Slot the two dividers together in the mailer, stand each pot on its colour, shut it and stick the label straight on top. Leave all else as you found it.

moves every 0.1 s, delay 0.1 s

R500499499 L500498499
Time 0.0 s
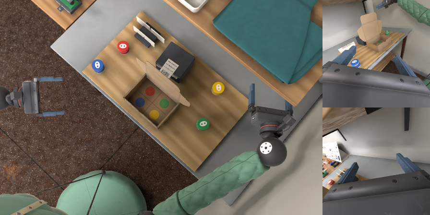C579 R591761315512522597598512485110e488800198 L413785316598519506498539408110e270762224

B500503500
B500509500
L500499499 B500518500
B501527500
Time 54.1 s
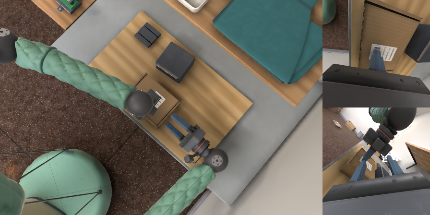C579 R508791294426500568529409531060e454795173 L491811311514598516566479572000e367756351

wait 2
L499503500
L499497500e503496502
L498489499
L494474495
L489461489500500499540
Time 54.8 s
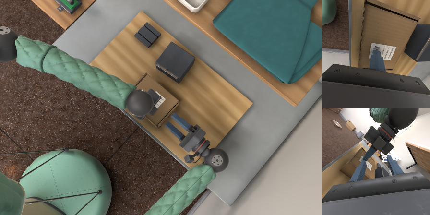C579 R508792294426500568529409531060e454795173 L490807310514598516566479572000e367754353

L483458483500500499540
L481463479500500500540
L484473482500500501533
L490483489
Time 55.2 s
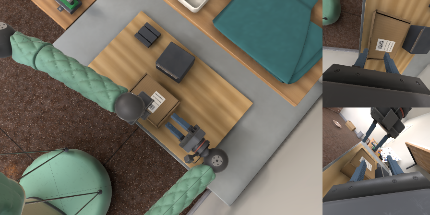C579 R508791294426500568529409531060e454795173 L483792303514598516566479572060e366752355

L495492495
hold
hold
hold
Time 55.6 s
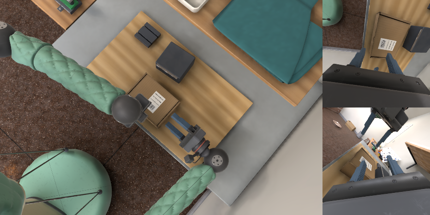C579 R508791294426500568529409531060e454795173 L483790302514598516566479572060e366752355

hold
hold
hold
hold
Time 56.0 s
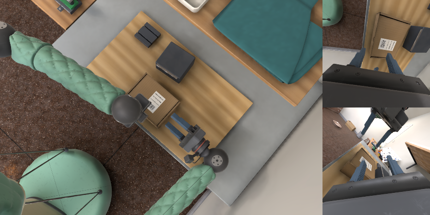C579 R508791294426500568529409531060e454795173 L482790302514598516566479572060e366752355

hold
hold
hold
hold
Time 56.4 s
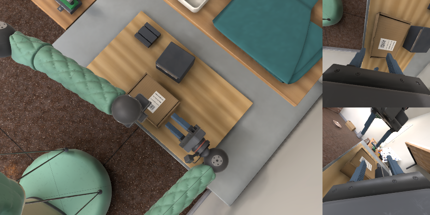C579 R508791294426500568529409531060e454795173 L482790302514598516566479572060e366752355

done
